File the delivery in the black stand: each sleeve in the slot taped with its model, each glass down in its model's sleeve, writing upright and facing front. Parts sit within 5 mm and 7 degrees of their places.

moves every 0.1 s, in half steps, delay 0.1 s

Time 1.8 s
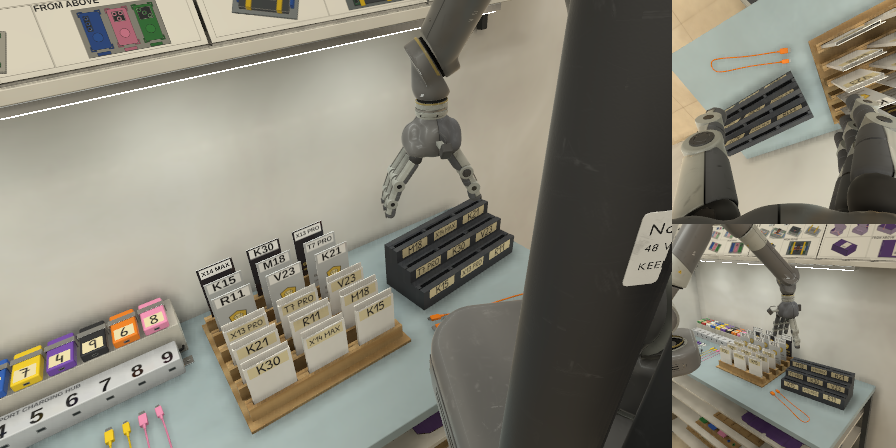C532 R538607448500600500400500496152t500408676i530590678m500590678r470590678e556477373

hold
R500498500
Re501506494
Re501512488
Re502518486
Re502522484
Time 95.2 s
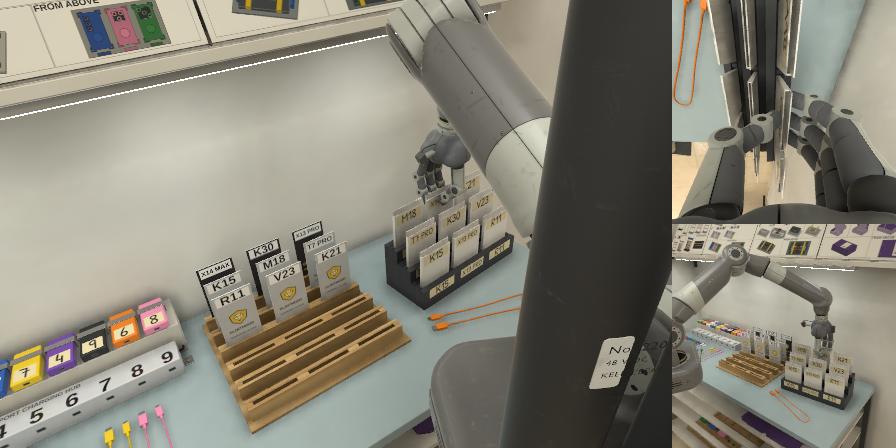C532 R551628487491599511442486580001t500486675i530511677m500510678r470510677e528519394

Ri500489495r500490496
Rt500515493i500491496m500491497r500492497
Rt500505498i500497499m500497499r500497499
Rt500499500i500501500m500501500r500501500
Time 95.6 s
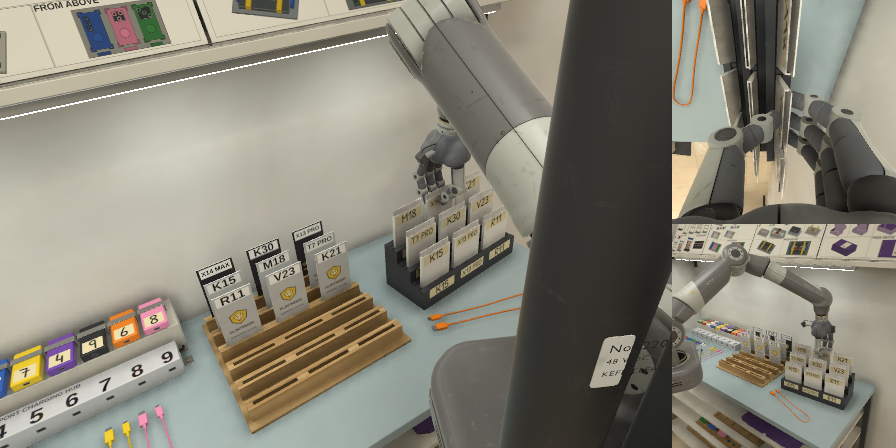C532 R551628487491599511442486580003t500485675i530511678m500511678r470511678e528519394

Rt500498500i500502500m500502500r500502500
Rt500497500i500503500m500503500r500503500
Ri500503500m500503500
hold
Ri500502500m500503500r500503500
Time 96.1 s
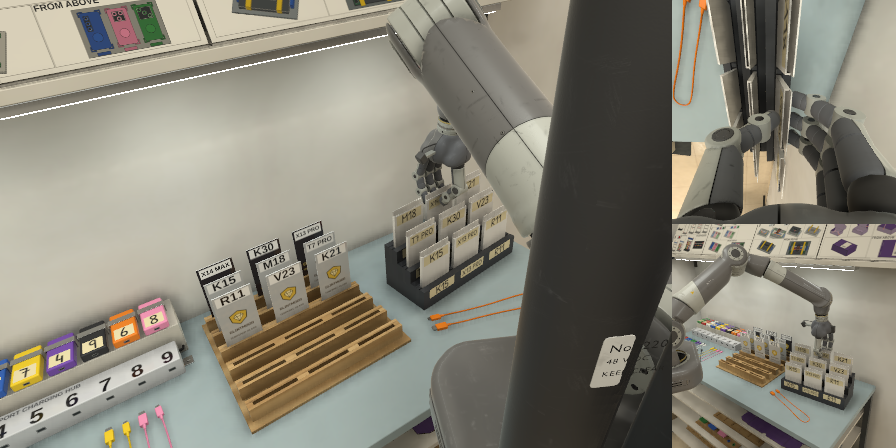C532 R551628487491599511442486580009t500482676i530515678m500515678r470514678e528519394

R500498500
R500484500t500499500i500501500
R500466500i500501500
R500450498r500501500
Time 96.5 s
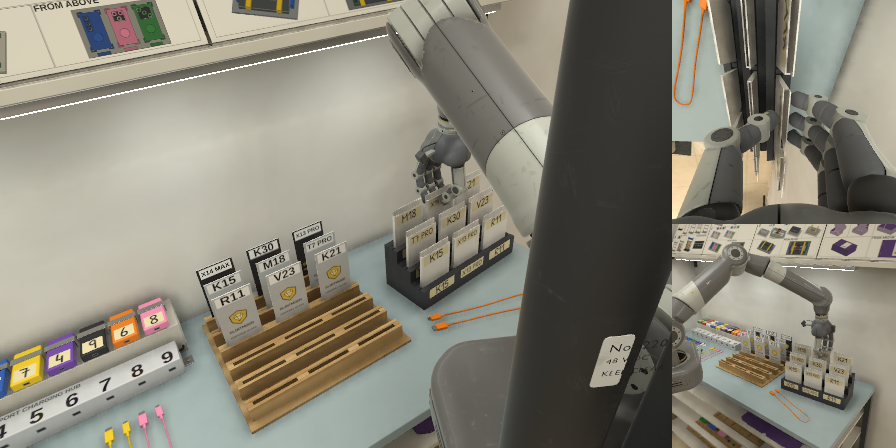C532 R551626487491599511442485580012t500481676i530516678m500517678r470516678e529518393

R498444496
R488454486502500502500
R475470473e486472466
R455482456502500502500e473470454
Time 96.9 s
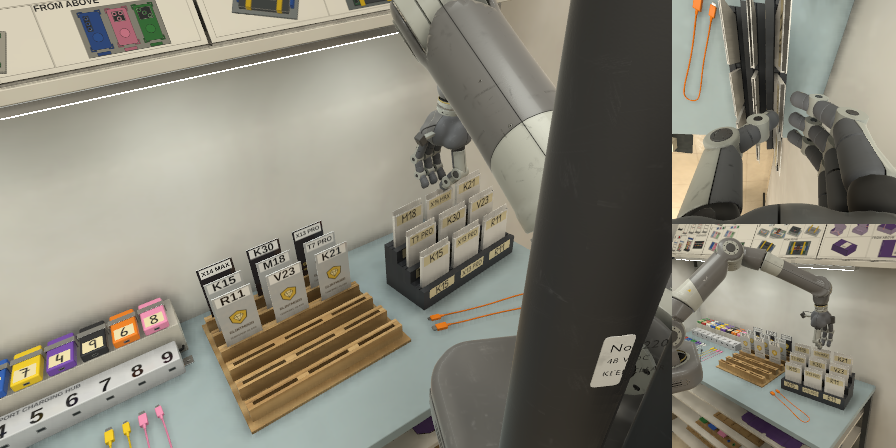C532 R548615484490599512442484580012t500481676i530517678m500517678r470517678e528511387

R436492446502502502500e466466446
R425498440502502500500
R417500439500502500500
R411502441500502500500
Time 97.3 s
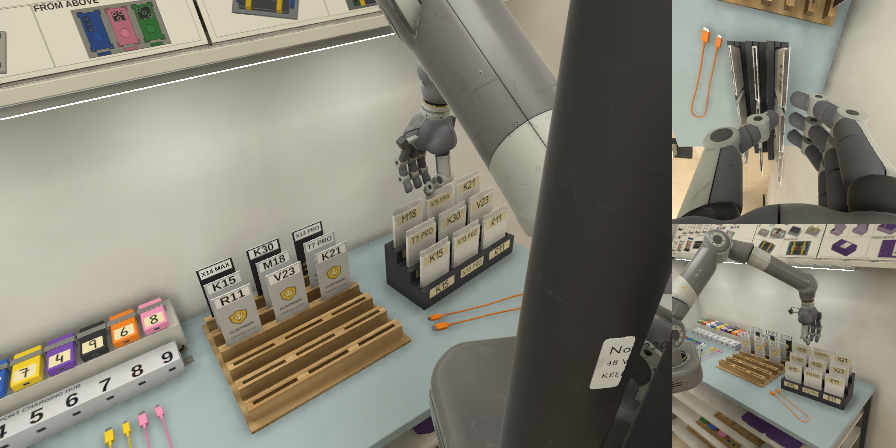C532 R531614471489598514443482580012t500481676i530517678m500517678r470517678e521504374

R408506442500502500500e461484443
R408506444e460492449
R406508448498502500500
R405508450
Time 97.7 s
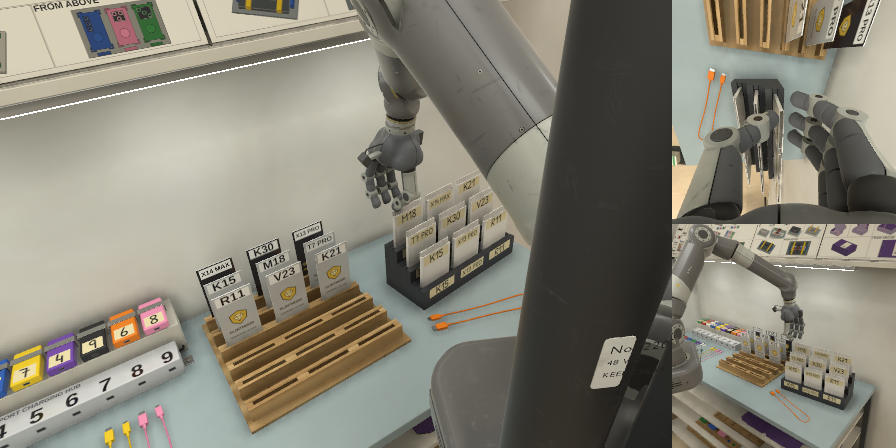C532 R513615460489598515444481581012t500481676i530517678m500517678r470517678e512501362

R405510450498502500500
R405512450e459510457
R403512452498502498500
R403512454
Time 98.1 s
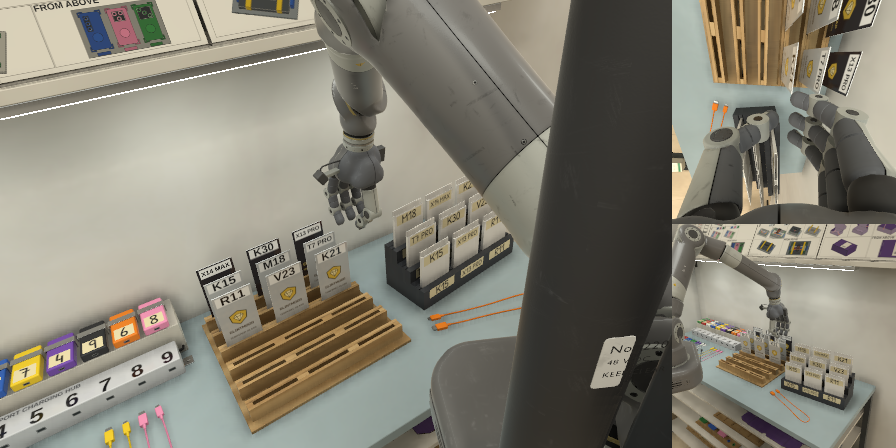C532 R489618448490599514446483582012t500481676i530517678m500517678r470517678e504502351

R405512454500502500500
R405512454
R403512454498502500500e462524463
R403514454e460528463
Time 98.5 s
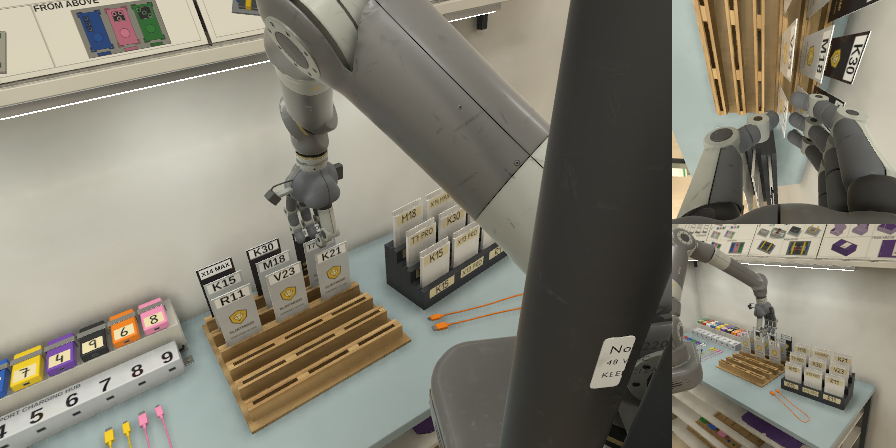C532 R468620438491599514447484583012t500481676i530517678m500517678r470517678e495507343

R405514454500502500500e462528465
R405514454e464530467
R405514456e465532470
R410516459500502502500e469534474
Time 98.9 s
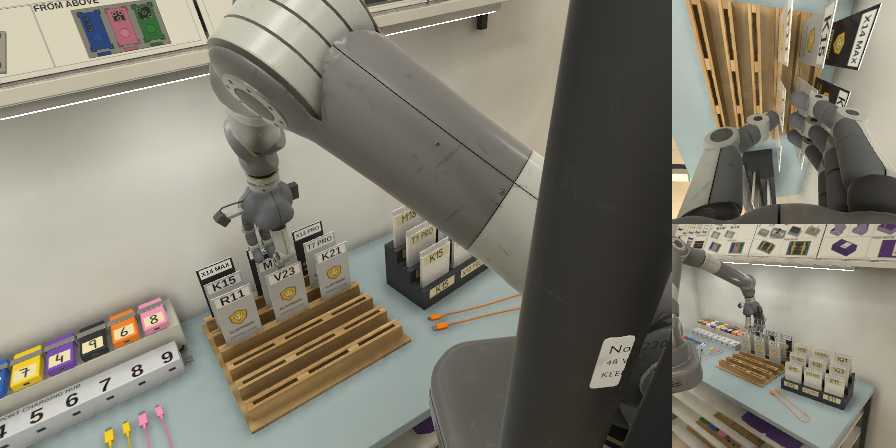C532 R446624427492599514448484584012t500481676i530517678m500517678r470517678e487514335

R420514462
R433512468
R449508476500500500500
R473506487
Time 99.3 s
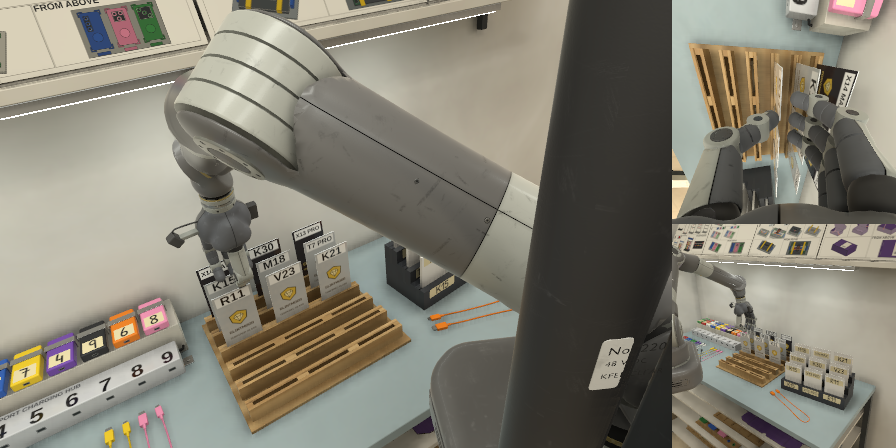C532 R432626421492599514449484584012t500481676i530517678m500517678r470517678e482520332

hold
R502500502
hold
R500504500
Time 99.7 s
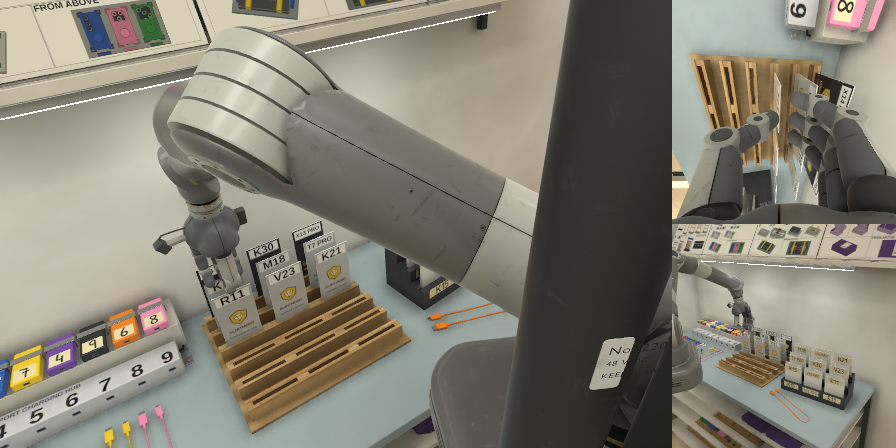C532 R430627420492599514449484585012t500481676i530517678m500517678r470517678e482520332

R502526498504502502500
R504548497506502503500
R504554497
R502542498e488518501
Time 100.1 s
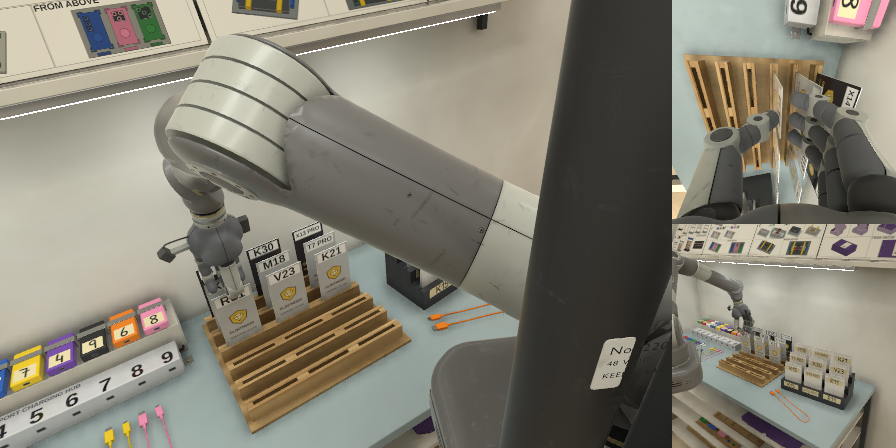C532 R430634419491598516450482585012t500481676i530517678m500517678r470517678e480523331

R502524500e492512499
Re498504500
hold
hold
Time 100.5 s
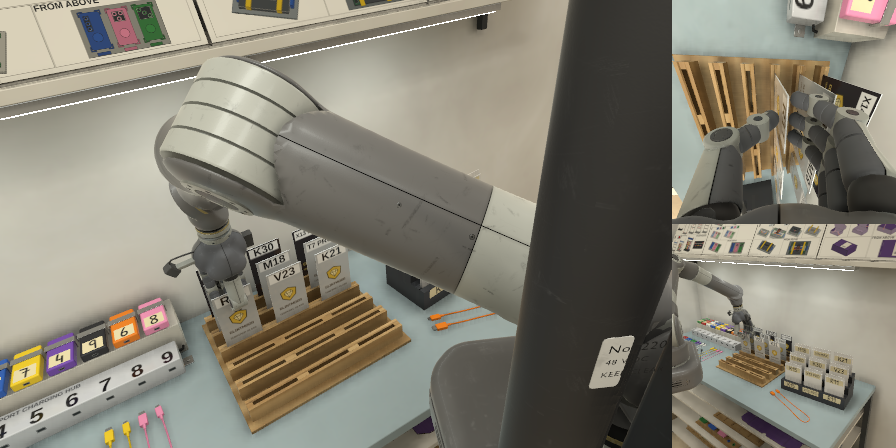C532 R430638419491598516450481585012t500481676i530517678m500517678r470517678e479525331

Rt500503500i500497500m500495500r500496500
Rt500504500i500496500r500495500
Rt500504500i500496500m500494500r500495500
Rt500504500i500496500m500494500r500495500
Rt500504500i500496500m500495500r500495500
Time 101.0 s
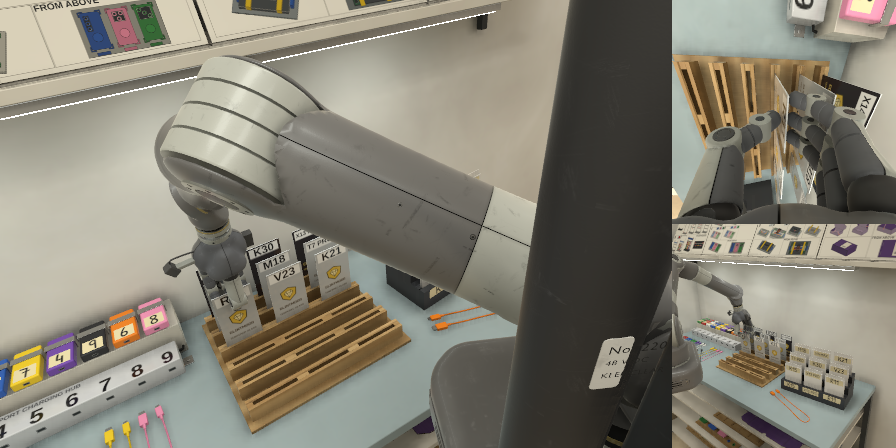C532 R430638419491598516450481585002t500485676i530512678m500510678r470511678e479525331

Rt500504500i500496500r500495500
Rt500499500i500496500m500499499
Rt500507497i500497499m500494498r500497498
Rt500515493i500494497m500490496r500493496
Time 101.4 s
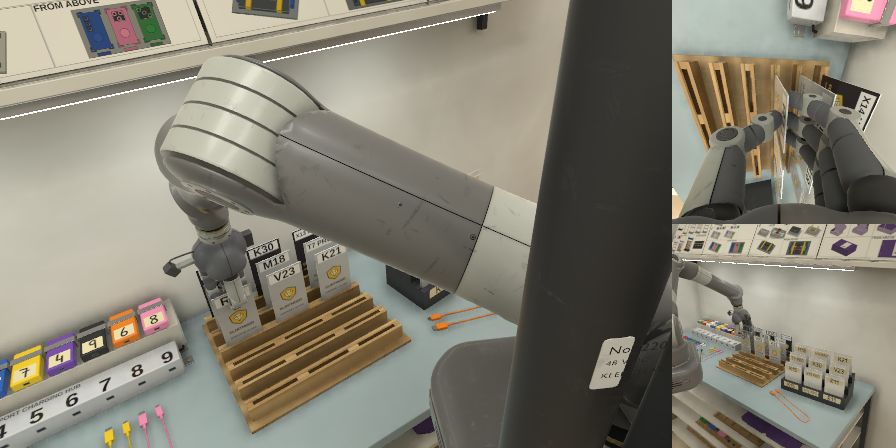C532 R430638419491598516450481585000t500487675i530508677m500507678r470508678e479525331

Rt500522489i500491496m500488495r500490495
R502496500
R502482500i500491496m500487495r500489496
R500466500t500520490
R500452500
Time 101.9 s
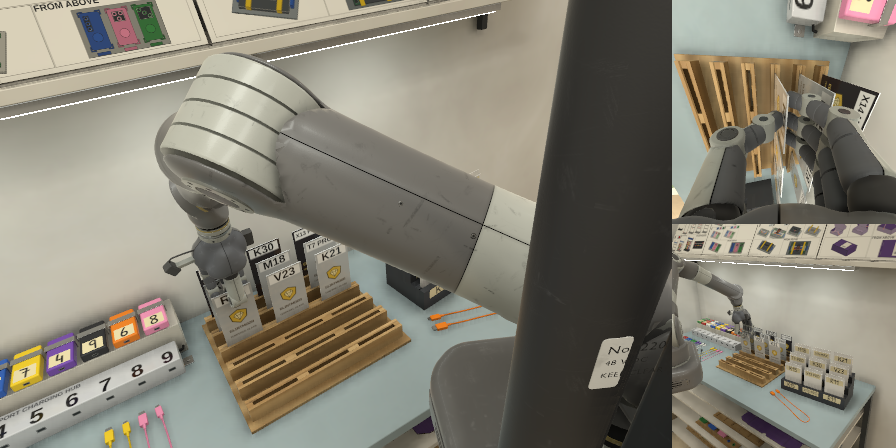C532 R430635419490598516450481584000t500488675i530508677m500507678r470507678e480523331

R504442498
R521438492498500500500e524462485
R546440487e532452482
R569442492498498500500e544444485
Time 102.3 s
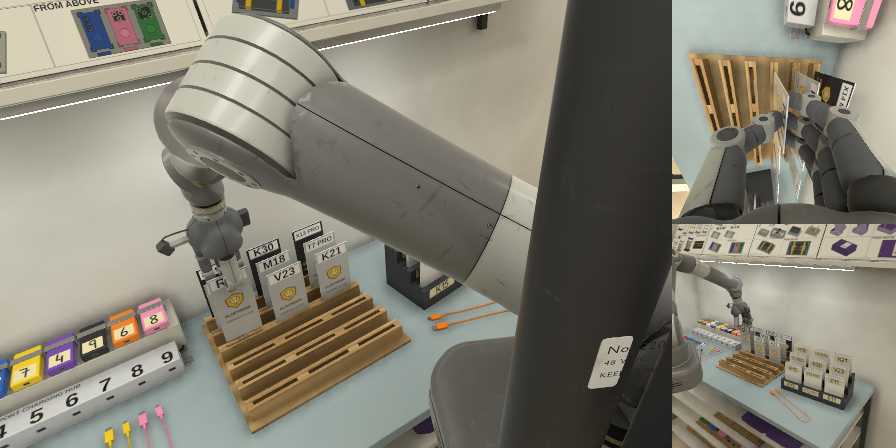C532 R435621418490598516450481585000t500488675i530508677m500507678r470507678e486514328

R585446498496498500500e551440492
R594452507e552444500
R599458516e554448505
R600464520498498500500e553454511
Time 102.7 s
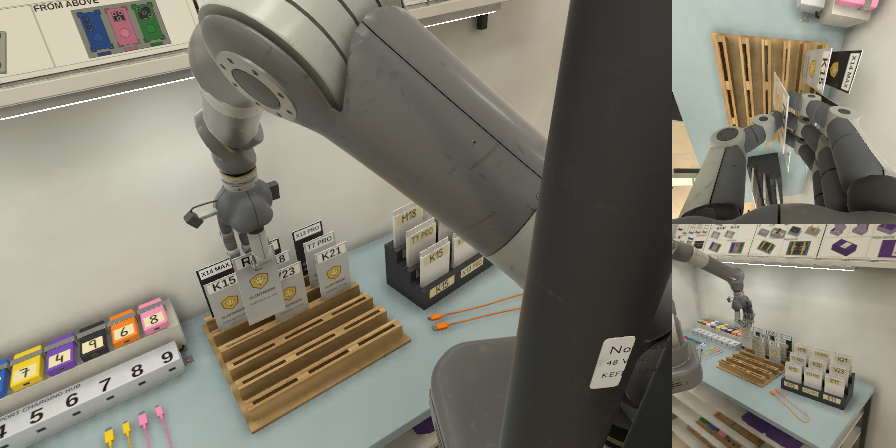C532 R452612419489598514449482584000t500488675i530508677m500507678r470507678e498501327

R602468525
R601472528
R601474532498498498500
R601476534498498500500e543476523
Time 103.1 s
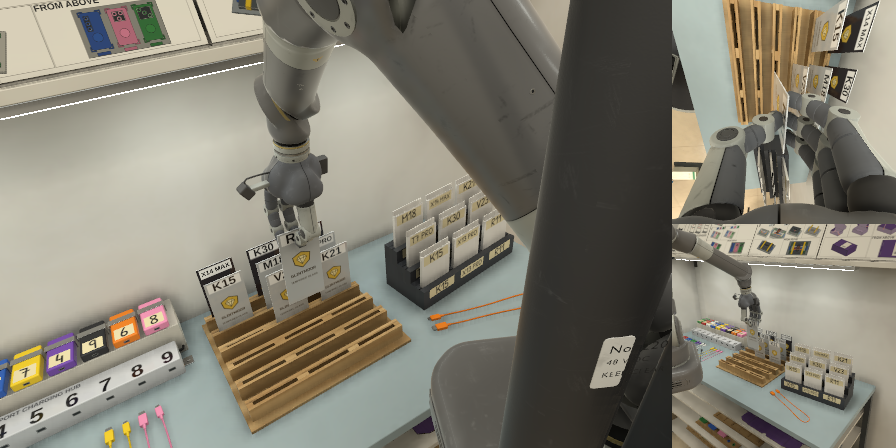C532 R475605424489598514448483584000t500488675i530508677m500507678r470507678e510492331

R600478536
R598478536
R600480538498498500500
R600482540
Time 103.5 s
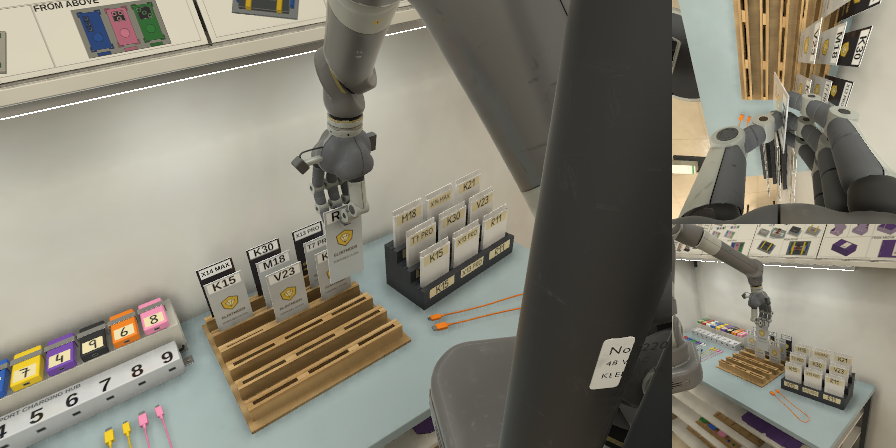C532 R500599433488598512447483583000t500488675i530508677m500507678r470507678e520487337

R597482544e522496533
R595484544e516500536
R597486544498498500500e517504542
R597488548
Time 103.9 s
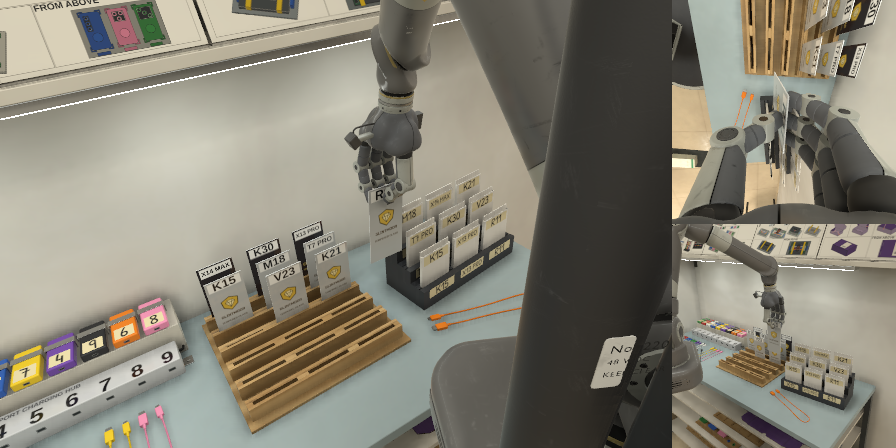C532 R519596442488599511447484583000t500488675i530508677m500507678r470507678e525487345

R596490552
R592492554
R592494554500500500500
R592496558e514524566
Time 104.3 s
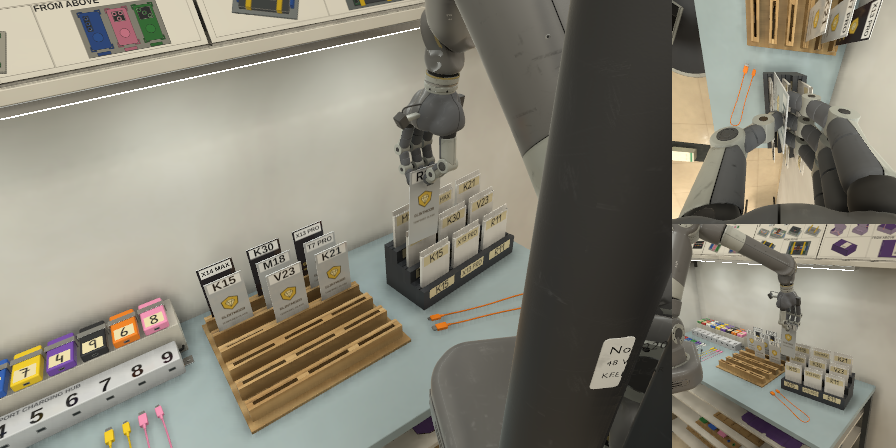C532 R543594455487599510446484583000t500488675i530508677m500507678r470507678e530490358

R589496559502498502500e518528571
R587500561
R589502561
R589504563500500500500
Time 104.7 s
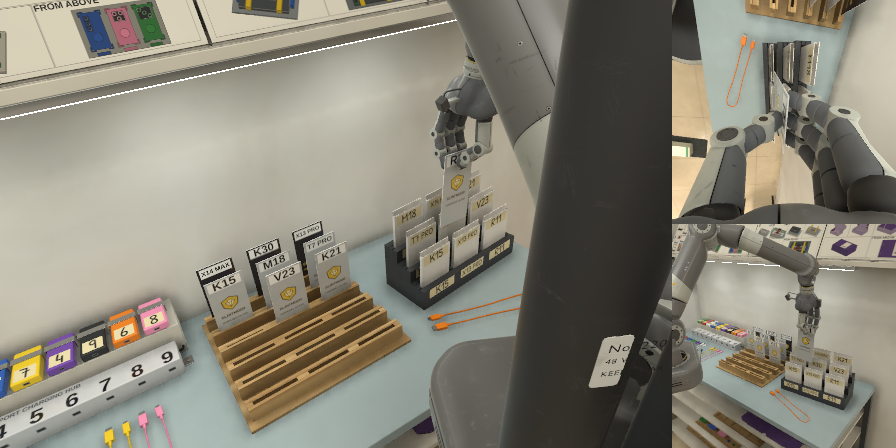C532 R560594467486599510445484582000t500488675i530508677m500507678r470507678e535497375

R585506563
R581510562502498502500e546548570
R578512558e547550564
R563514548
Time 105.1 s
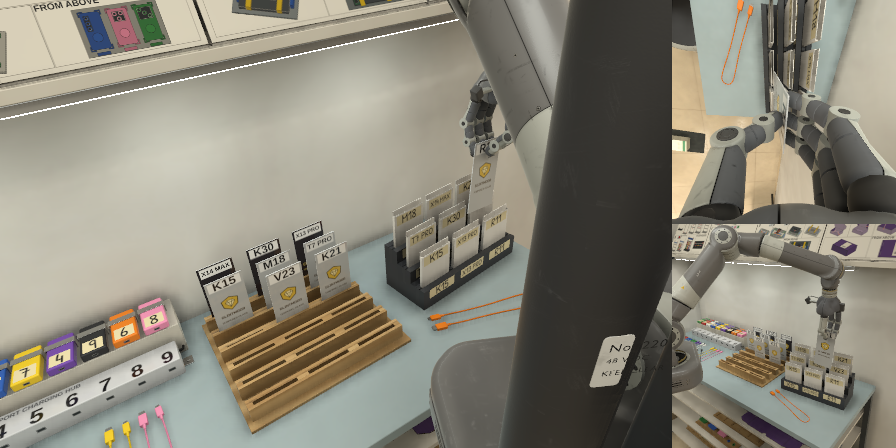C532 R581596482485598509445484582000t500488675i530508677m500507678r470507678e546508391

R544514536502500500500
R522508519
hold
hold
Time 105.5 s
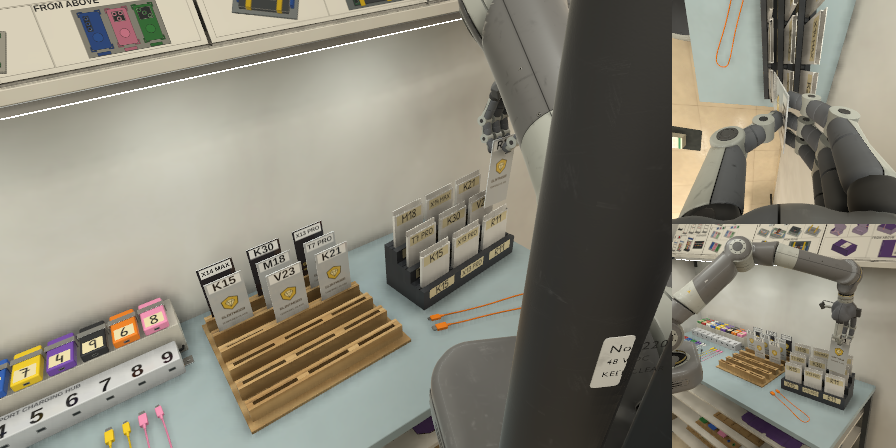C532 R588598487485598509445484582000t500488675i530508677m500507678r470507678e551513396

hold
R503510494500498500500m500487494r500490495
R505520489500496498500
R503526490
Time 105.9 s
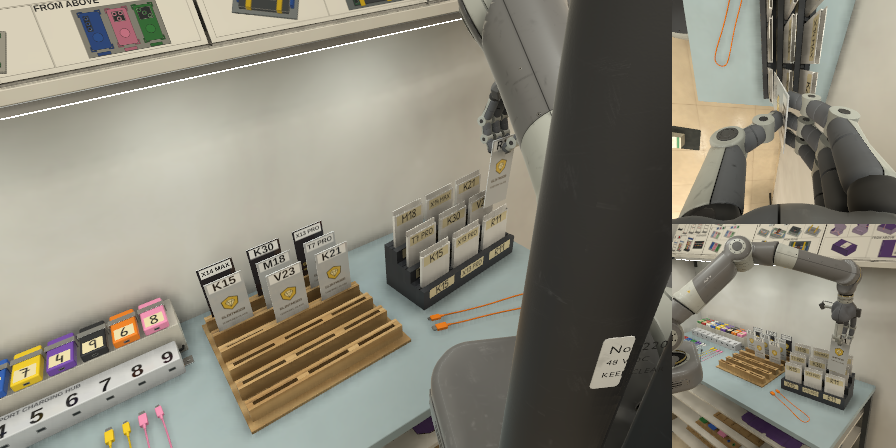C532 R588600486485598509443484581000t500488675i530508677m500507678r470507678e550512395

R500526498
R498520504
R497514508
R499512506
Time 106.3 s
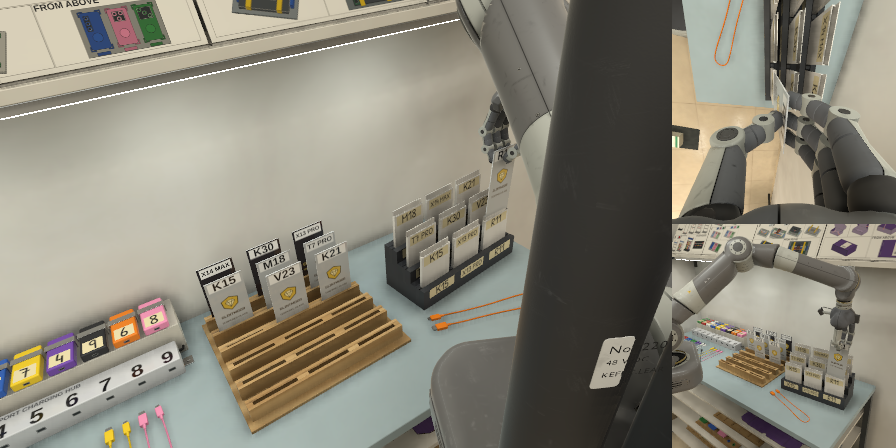C532 R588605486485598510443484581000t500488675i530508677m500507678r470507678e550514396

R502516502
R497532496502500496500
R489552489507500493500e468502496
R485574490507500493500e466512502
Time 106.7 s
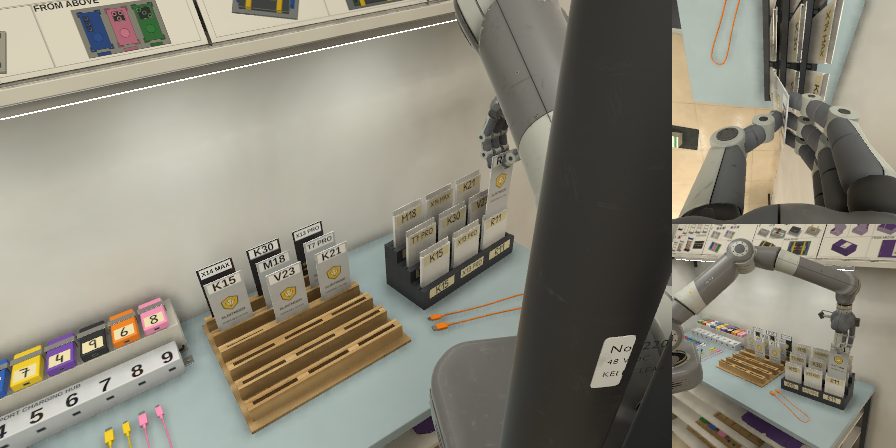C532 R587610486487599511443484580000t500488675i530508677m500507678r470507678e547515397

R491590491505500495500e476522511
R498592496502500496500
R500582498
R500560498
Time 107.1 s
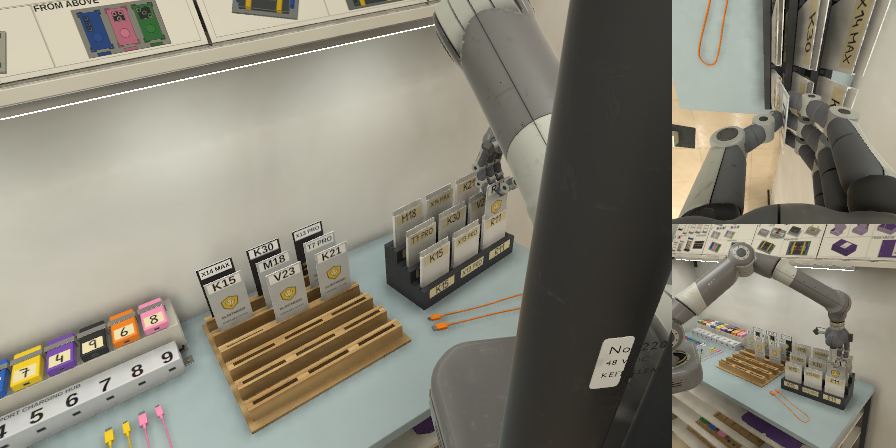C532 R586632485491599513442484580000t500488675i530508677m500507678r470507678e544521400

R500536500
R500516500
hold
hold
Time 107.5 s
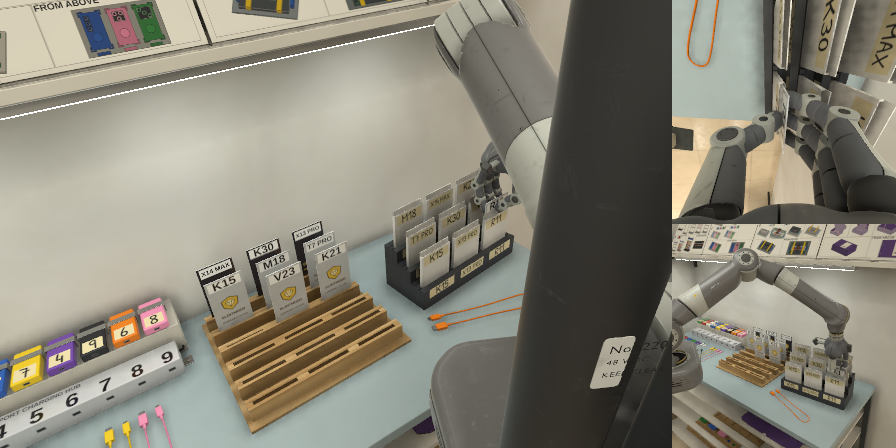C532 R586637485491599514442484580000t500488675i530508677m500507678r470507677e544523402

hold
Rt500515493i500493497m500490495r500493497
Rt500505498i500498499m500496499r500497499
Rt500499500i500501500m500501500r500501500
Rt500498500i500502500m500502500r500502500
Rt500497500i500503500m500503500r500503500
Rt500496500i500504500m500504500r500504500
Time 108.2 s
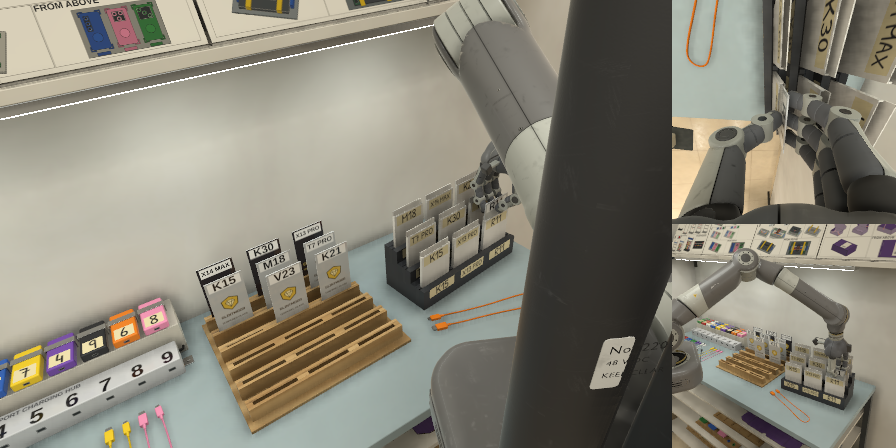C532 R586637485491599514442483580001t500485676i530510678m500510679r470509678e544523402

Rt500494500i500506500m500508500r500507500
Rt500497500
Rr500505500
hold
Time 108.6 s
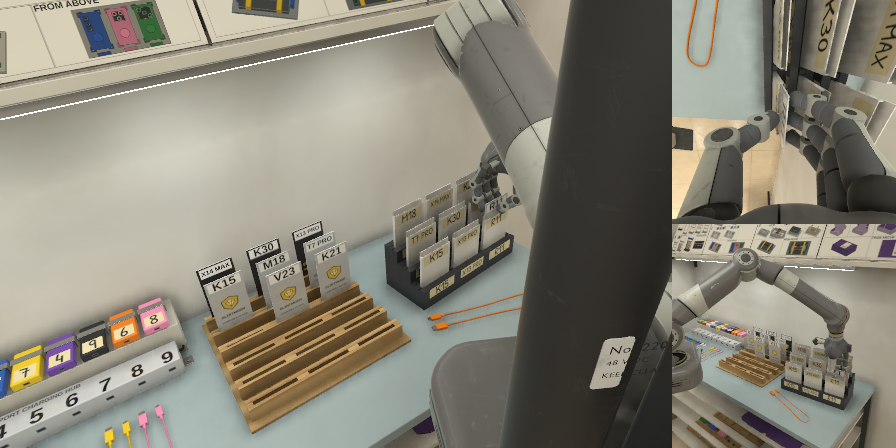C532 R586637485491599514442483580012t500481676i530516678m500517679r470516678e544523402

R500498500
R502484500
R502466500m500500499
R500450498e495480487
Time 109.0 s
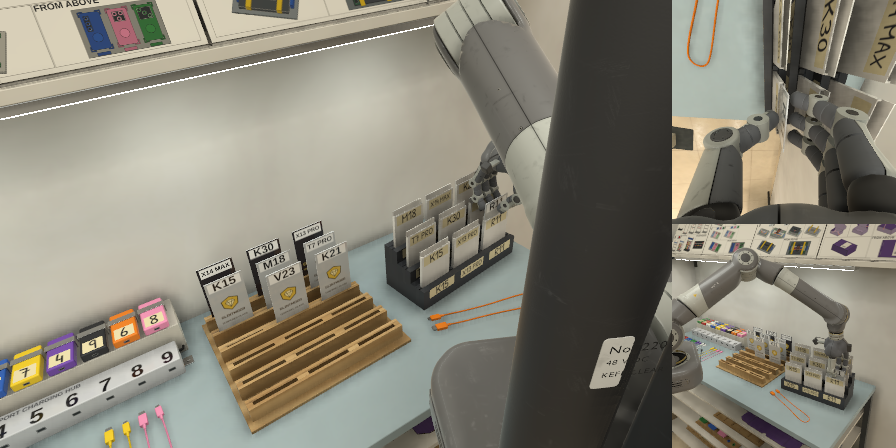C532 R586633485491599514442483580013t500481676i530516678m500517678r470517678e544521401

R494442497e492478483
R474442499e485474478
R450448498e473474473
R424458497500502502500e459476469
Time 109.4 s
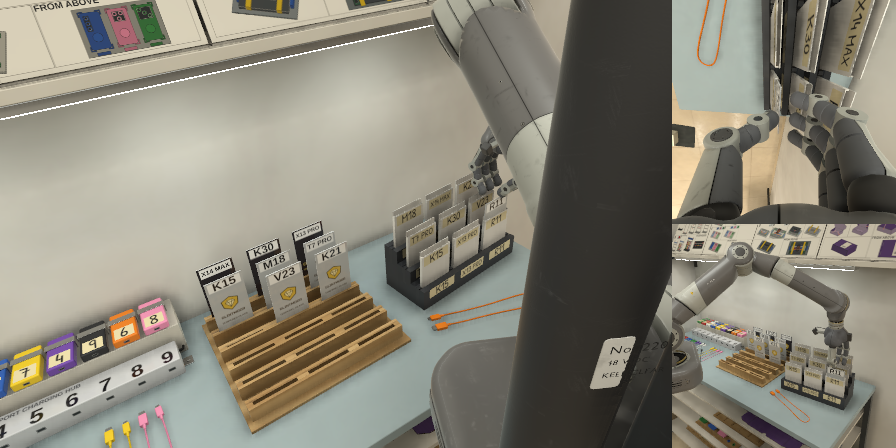C532 R580620484491599514442483580013t500481676i530516678m500517678r470517678e540515395

R404468494502502502500
R394476495502502502500
R394486495502502502500
R394492495502502502500e447496469
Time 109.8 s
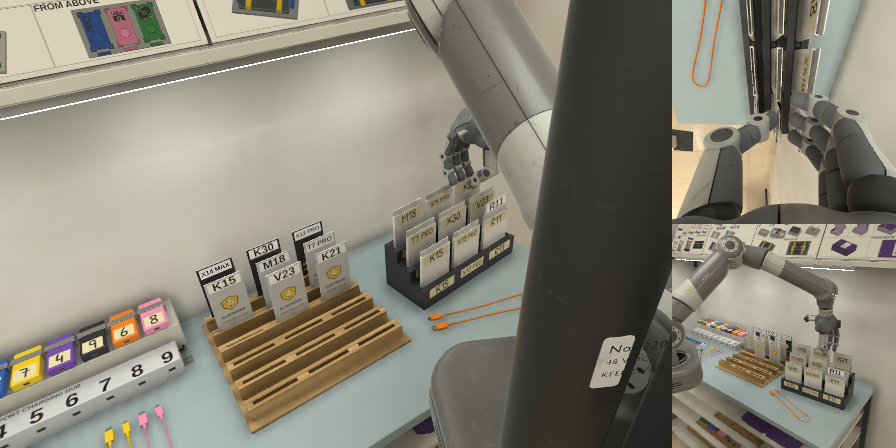C532 R557615483489598516444481580013t500481676i530516678m500517678r470517678e530510387

R394498495502502502500
R392504495502502502500
R392508497502502502500
R394516495502502500500e448514478
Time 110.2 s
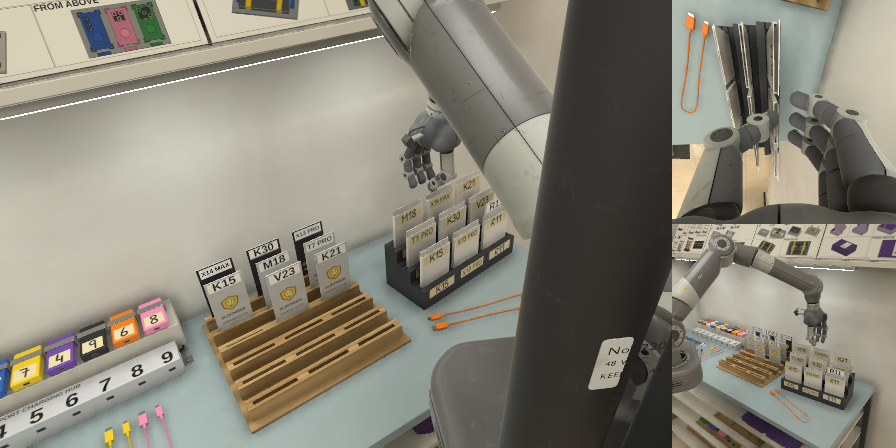C532 R533615482488598518446479581013t500481676i530516678m500517678r470517678e519511381

R394522493502502500500e446520479
R394526493502502502500e452520482
R398528492e454524482
R398526492500502500500
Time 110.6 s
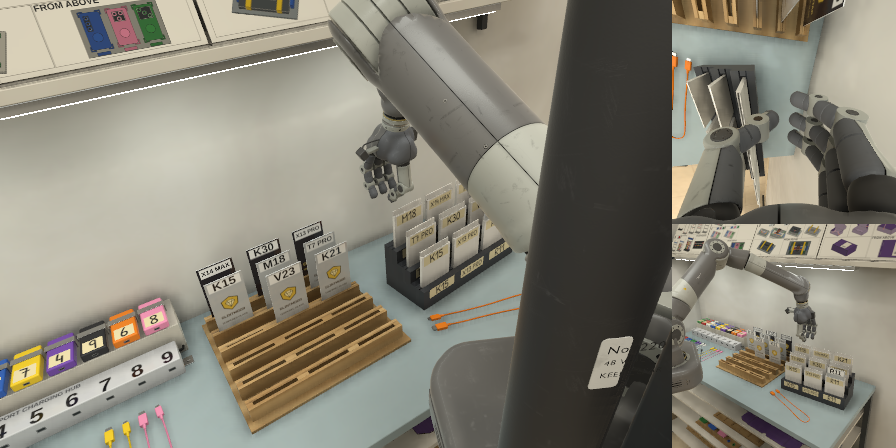C532 R513620481488598519447478582013t500481676i530516678m500517678r470517678e508516377

R396526491
R394524491498502500500
R396520491496504500500e457542491
R395516489496502498500e455548490
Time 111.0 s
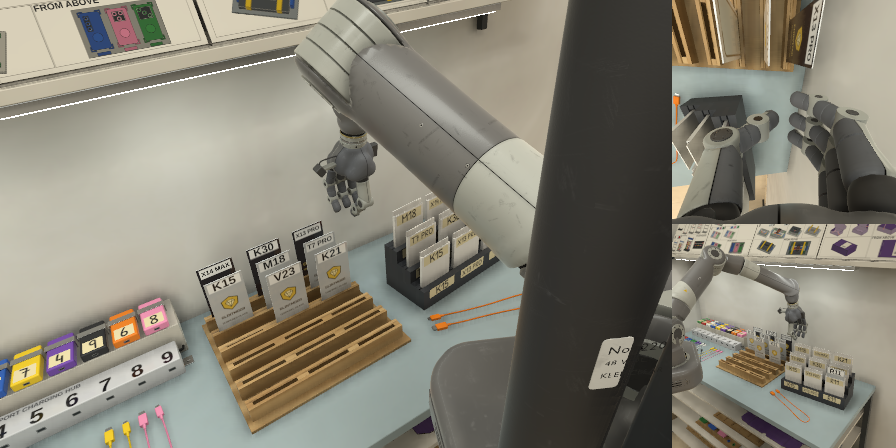C532 R487626479490598517449480584013t500481676i530516678m500517678r470517678e498524375

R395510489494502497500
R415502488492502497500
R441496487494500497500
R471494492
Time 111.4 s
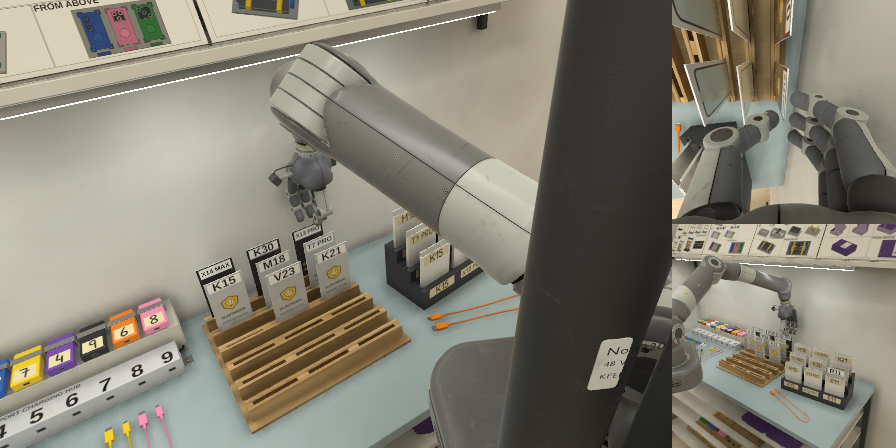C532 R468627476493599512449486585013t500481676i530516678m500517678r470517678e492533374

R490496497500500500500
hold
hold
R500526498498500500500
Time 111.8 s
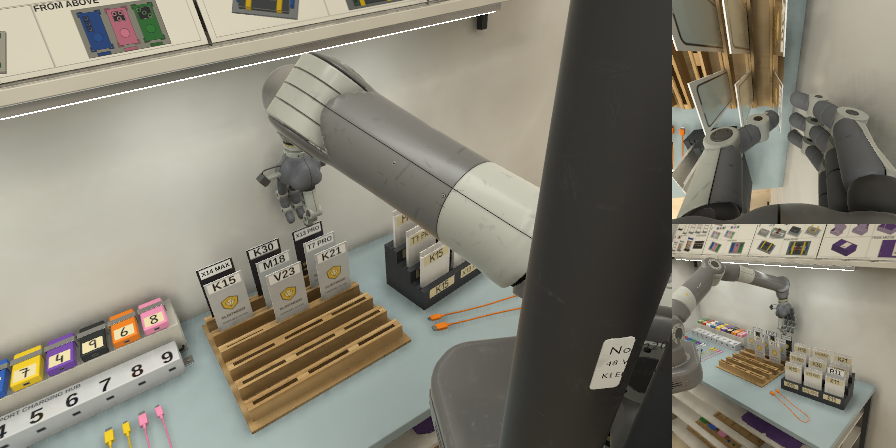C532 R466627476493599512449486585013t500481676i530516678m500517678r470517678e492533374

R502550498
R502556500
R502542500e491522505
R500522500
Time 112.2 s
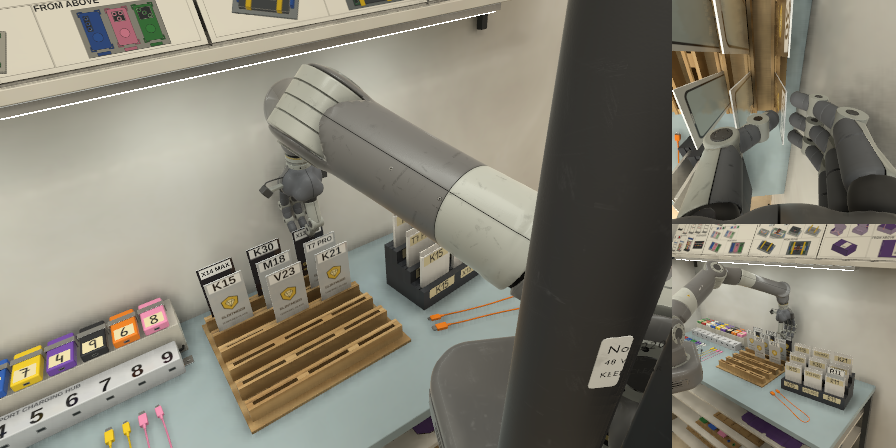C532 R466638475493599511449487585013t500481676i530516678m500517678r470517678e490538376

R500506500
hold
hold
Rt500504500i500497500m500497500r500496500
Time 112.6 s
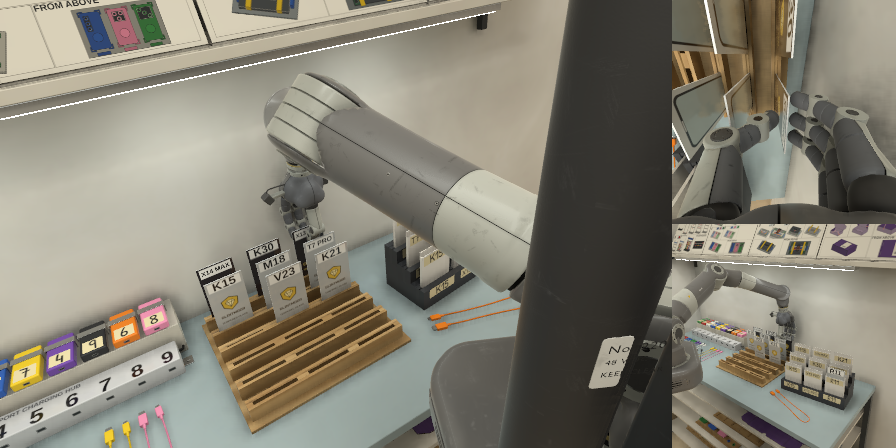C532 R466638475493599511449487585013t500481676i530516678m500517678r470517678e490539376

Ri500496500m500496500
Rt500504500m500496500r500495500
Rt500504500i500496500m500496500r500495500
Rt500504500i500496500m500496500r500495500
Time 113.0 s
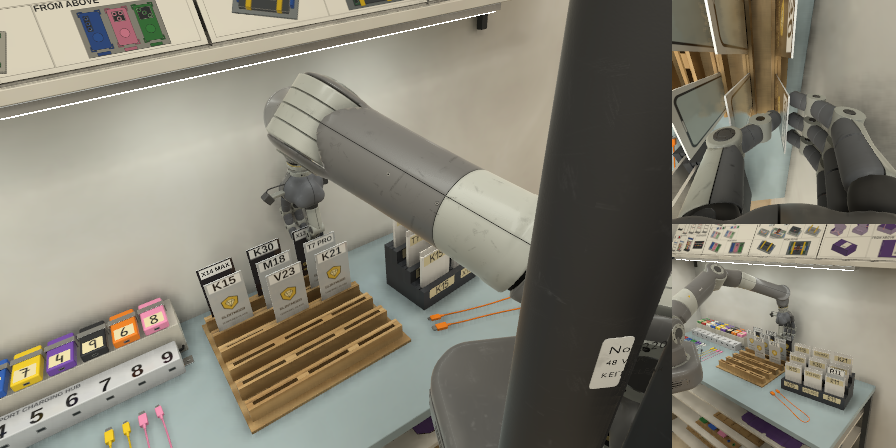C532 R466638475493599511449487585005t500485676i530513678m500514678r470513678e490539376

Rt500504500i500496500m500496500r500495500
R500496500t500504500i500496500m500496500r500496500
R500484500t500503499i500499500m500499500r500498499
R500466500t500511495i500495498m500495498r500494497
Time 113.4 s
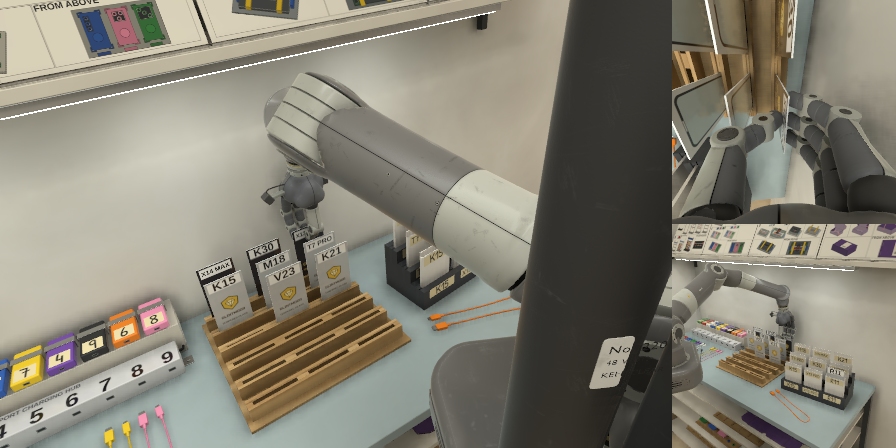C532 R466637475493599511449487585000t500487676i530510678m500510678r470509679e490538375

R502450500t500519490i500491495m500491496r500490495
R504444498502500502500t500521489i500489495m500490495r500489495
R517456490507500507500t500521489i500489495m500490495r500488495
R536470482515498510500e506438454
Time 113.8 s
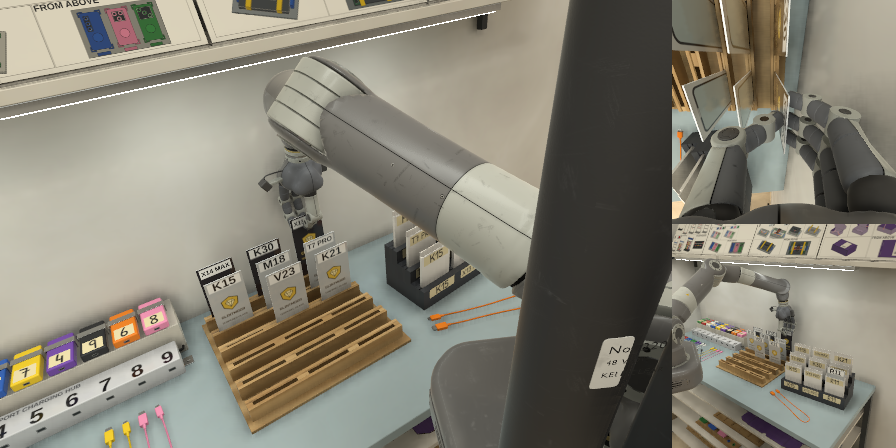C532 R467627475492599513449484585000t500489675i530509677m500509677r470508678e492530372

R556474485517498510500m500490496
R569470492515500510500
R581466500513500510500
R586462502513498510500
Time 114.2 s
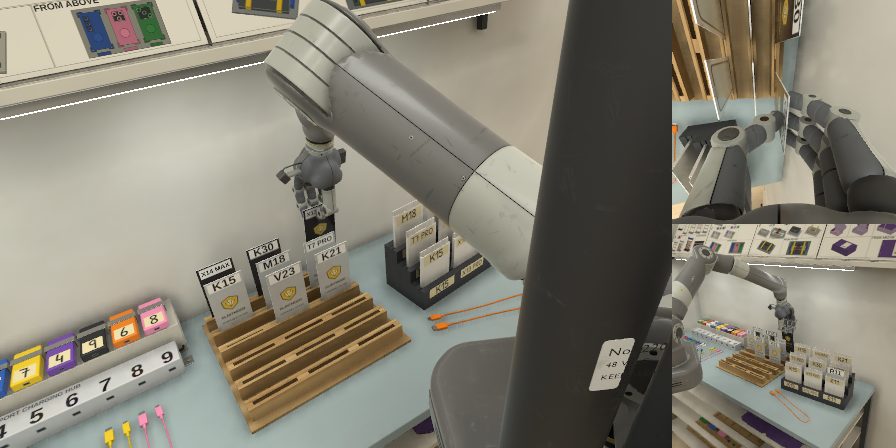C532 R482620473482595526451469581000t500489675i530509677m500509677r470508678e499514365

R589454501511498507500e556440489
R591446499507500505500e554446486
R589440495503500504500e556448485
R586436490502498504500e557450483
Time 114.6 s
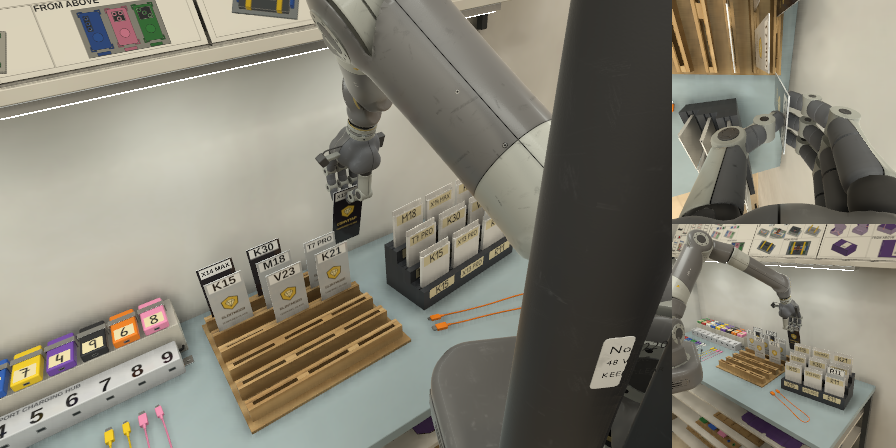C532 R500610473478592532452461578000t500489675i530509677m500509677r470508678e512501362

R582430492e553458482
R577424495498498500500e548466486
R572422501496498500500e541474491
R572424503492498497500e536482498
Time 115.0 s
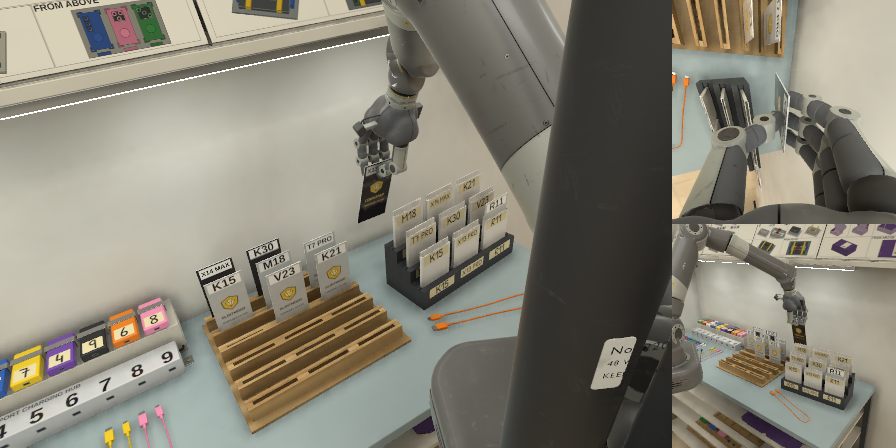C532 R520592471475592532451460577000t500489675i530509677m500509677r470508678e523493358

R574432503491498495500e530490506
R574442503489498495500e527496513
R575462499489498495500e521500523
R579482496487498494500e519506528
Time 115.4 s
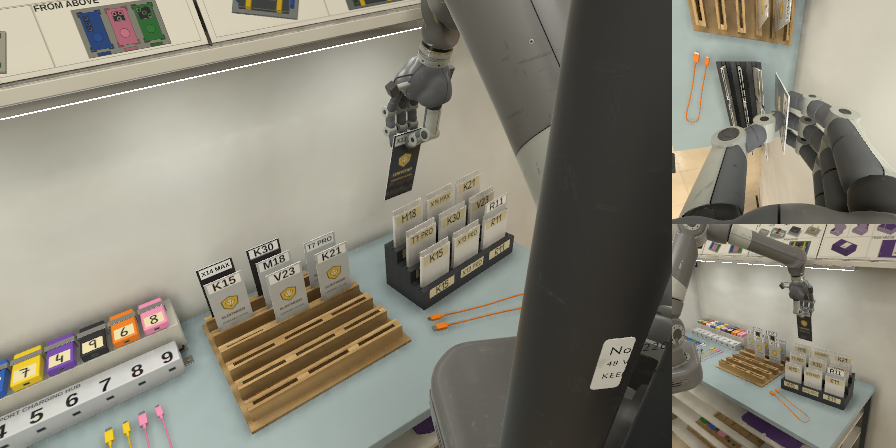C532 R534580471478594526449466579000t500489675i530509677m500509677r470508678e530491360

R577504495487498492500e516512534
R575520497487498492500e514516538
R569534498487498492500e511520544
R564546500489498495500e509524543
